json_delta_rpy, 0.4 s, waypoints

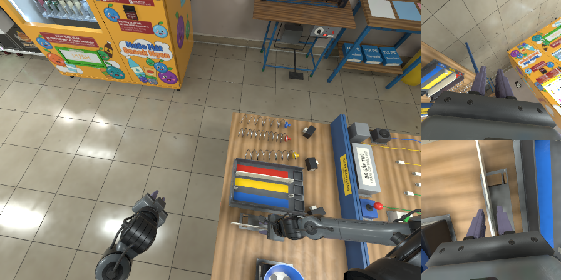R 141 -261 56, 19 25 -95, 78 -62 0, 28. L 418 66 325, 52 -25 -82, 85 25 46, 24. Base. Camera 215 -30 1043, 39 -22 -90, -49 -87 0

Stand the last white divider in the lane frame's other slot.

{"right": {"position": {"x": 0.5, "y": 0.7, "z": -1.6}, "grip": 0.00}, "left": {"position": {"x": -0.2, "y": -0.1, "z": 0.0}}}
